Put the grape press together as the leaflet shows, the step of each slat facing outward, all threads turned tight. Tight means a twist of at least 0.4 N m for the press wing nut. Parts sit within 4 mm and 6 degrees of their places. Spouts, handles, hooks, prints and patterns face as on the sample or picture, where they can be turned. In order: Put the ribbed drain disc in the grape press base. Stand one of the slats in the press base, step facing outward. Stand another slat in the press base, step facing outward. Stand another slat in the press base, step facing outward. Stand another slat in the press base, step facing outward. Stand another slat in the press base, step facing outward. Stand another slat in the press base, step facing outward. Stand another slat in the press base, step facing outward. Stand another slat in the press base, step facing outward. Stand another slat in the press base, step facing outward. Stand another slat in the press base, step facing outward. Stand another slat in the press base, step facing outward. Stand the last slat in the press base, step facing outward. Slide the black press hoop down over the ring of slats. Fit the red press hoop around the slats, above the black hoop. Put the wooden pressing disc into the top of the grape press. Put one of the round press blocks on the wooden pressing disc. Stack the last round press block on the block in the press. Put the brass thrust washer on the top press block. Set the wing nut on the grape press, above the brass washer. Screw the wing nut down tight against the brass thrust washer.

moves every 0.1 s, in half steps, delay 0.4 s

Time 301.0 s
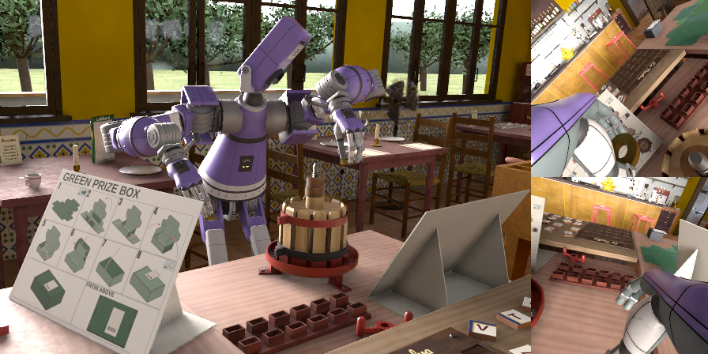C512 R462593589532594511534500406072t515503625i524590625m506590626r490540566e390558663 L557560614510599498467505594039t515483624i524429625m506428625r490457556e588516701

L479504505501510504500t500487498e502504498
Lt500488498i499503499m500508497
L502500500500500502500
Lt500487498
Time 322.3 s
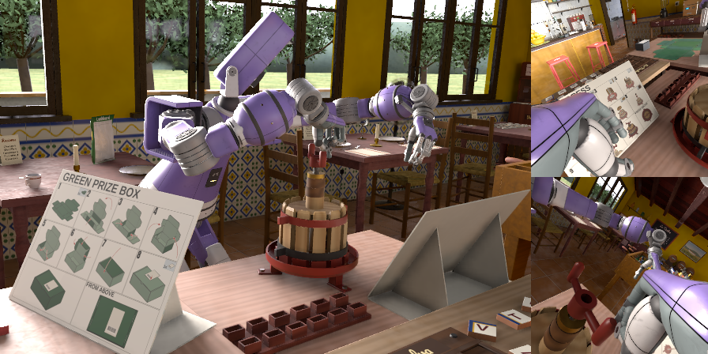C512 R543557603517596520563474573000t521544580i517548624m506544574r490540566e460550563 L614567651467594494483500598030t515476624i523431625m507431625r490460566e576540727

R479502594
R514502595i499502501
R545502584
R570500565i500502500
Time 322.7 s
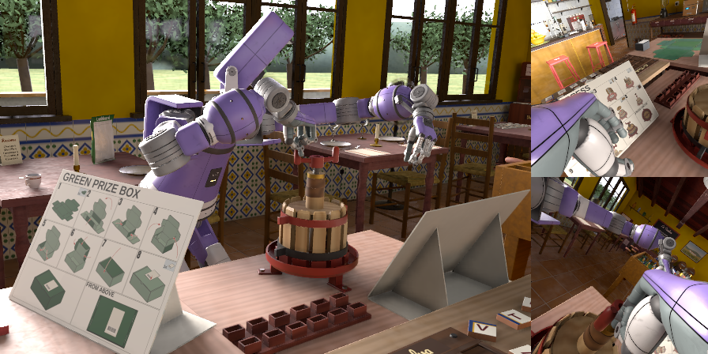C512 R525557611517597519563474573000t521544580i517549625m506544574r490540566e443550560 L614567651467594494483500598030t515476624i523431625m507431625r490460566e576540727

R588502536e584490522
R598502504
R593502470i499502501
R575500443i499500501
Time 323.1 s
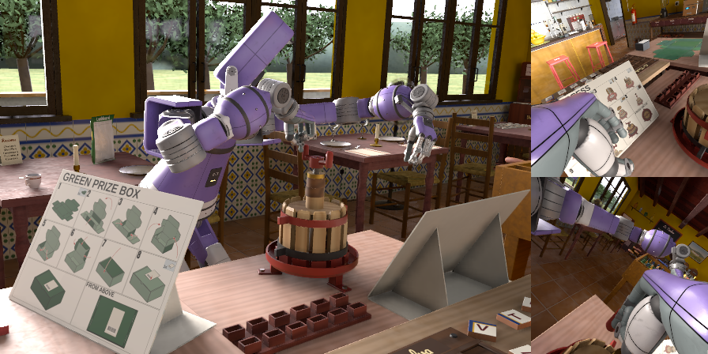C512 R530558630516597519563475574000t521544580i517549625m506544574r490540566e452548561 L614567651467594494483500598030t515476624i523431625m507431625r490460566e576540727

R551500418i500499500
R520502404i500499500
R486502405i500499500e461506483
R455500414e440506476
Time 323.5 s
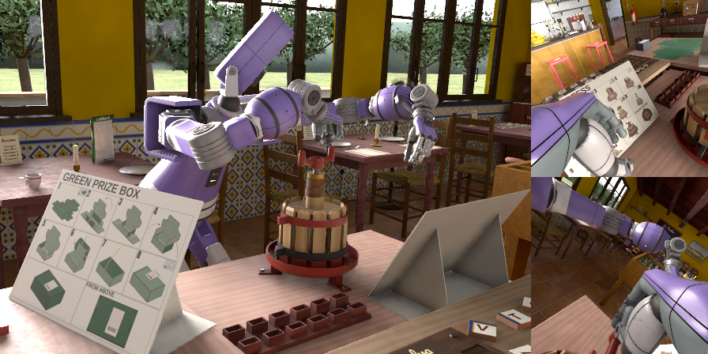C512 R549558629516597520563475574000t521544580i517550625m506544574r490540566e469547566 L614567652467594494483500598030t515476624i523431625m507431625r490460566e576540727

R428500436i500498499e421508473
R412502464e416506476
R404502496
R407502530
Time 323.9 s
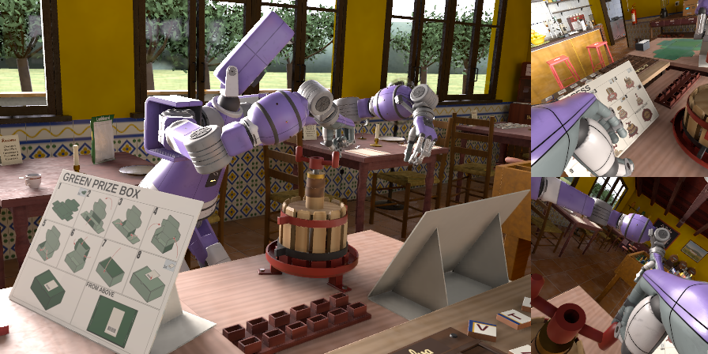C512 R551558609517597520563474574000t521544580i517550625m506544574r490540566e467549565 L614567651467594494483500598030t515476624i523431625m507431625r490460566e576540727

R426502559
R449502582
R483502591
R514502595e547484503
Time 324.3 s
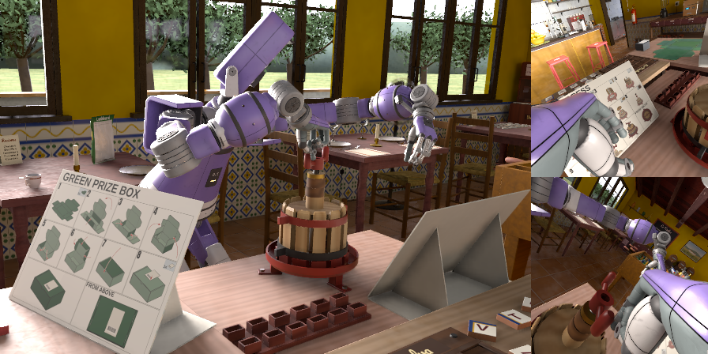C512 R532559604517597519563474573000t521544580i518546624m506544574r490540566e449551560 L614567651467594494483500598030t515476624i523431625m507431625r490460566e576540727

R545502584
R570500565i499506502 L500500500
R588500536
R598502506i499504501
